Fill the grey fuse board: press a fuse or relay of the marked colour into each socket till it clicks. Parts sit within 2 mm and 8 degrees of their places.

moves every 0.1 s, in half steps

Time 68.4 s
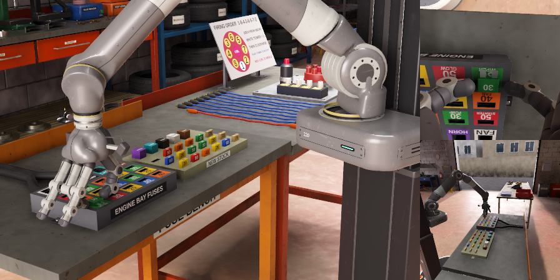C516 R433632581500600500444500417041t500466657i530619662m500531660r470622659e508499595

hold
Rt500505500i500506495m500496500r500502498
Rt500506500m500495500
Rm500495500
Rt500504500m500495500r500503497
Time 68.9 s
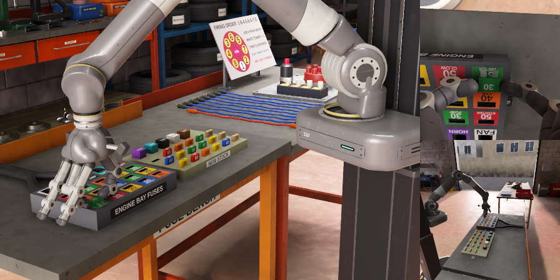C516 R433632581500600500444500417031t500471657i530624658m500526660r470621660e508499595

Rm500495500
Rt500502500m500495500
Rt500503500m500495500
Rt500499500m500498499
Rt500501499i500497502m500496498r500501499
Rt500502498i500492507m500495497r500496503
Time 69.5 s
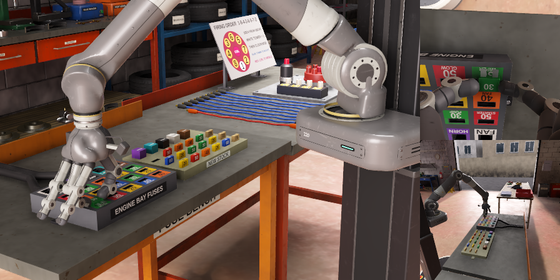C516 R433632581500600500444500417026t500472658i530624658m500522660r470620661e508499595

Rt500504498i500492507m500494497r500493506
R500494500i500492506m500494498r500492506
R500486500t500504499i500492506r500495504
R500478500i500492505r500496503
R500474500i500492505r500496503
